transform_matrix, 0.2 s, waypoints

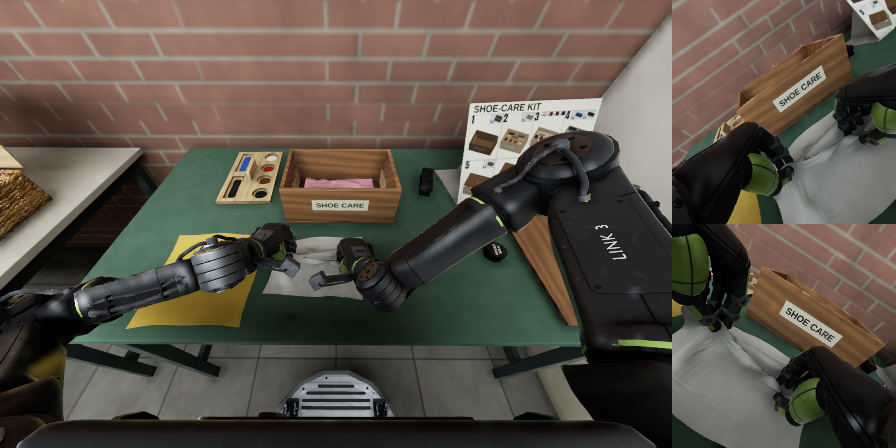R 405 -15 17, 20 18 -96, 97 7 22, 13, tips 16 36 122, 21 62 124, 4 65 124, -13 63 121, -28 65 109. L 410 116 61, 18 -16 -97, -97 16 -21, 0, tips 16 -41 123, 21 -55 125, 4 -54 125, -12 -50 121, -27 -52 109. Base. Head 0 49. Camera 101 1 526, 66 0 -75, 0 -100 0
right matrix: -0.110 0.974 0.199 0.405 0.980 0.074 0.183 -0.015 0.164 0.215 -0.963 0.017; gripper: 0.013; thumb: 0.016 0.036 0.122; index: 0.021 0.062 0.124; middle: 0.004 0.065 0.124; ring: -0.013 0.063 0.121; little: -0.028 0.065 0.109
left matrix: -0.186 -0.966 0.181 0.410 -0.975 0.159 -0.155 0.116 0.121 -0.205 -0.971 0.061; gripper: 0.000; thumb: 0.016 -0.041 0.123; index: 0.021 -0.055 0.125; middle: 0.004 -0.054 0.125; ring: -0.012 -0.050 0.121; little: -0.027 -0.052 0.109
base: 0.000 0.000 0.000
head: 0.001 0.852

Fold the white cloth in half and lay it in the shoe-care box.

right matrix: -0.114 0.968 0.223 0.405 0.979 0.072 0.191 -0.015 0.169 0.240 -0.956 0.017; gripper: 0.016; thumb: 0.016 0.033 0.122; index: 0.021 0.063 0.124; ring: -0.013 0.062 0.121; little: -0.028 0.064 0.109
left matrix: -0.185 -0.965 0.185 0.409 -0.976 0.158 -0.153 0.116 0.118 -0.209 -0.971 0.061; thumb: 0.016 -0.052 0.118; index: 0.020 -0.048 0.122; middle: 0.004 -0.052 0.123; ring: -0.012 -0.051 0.121
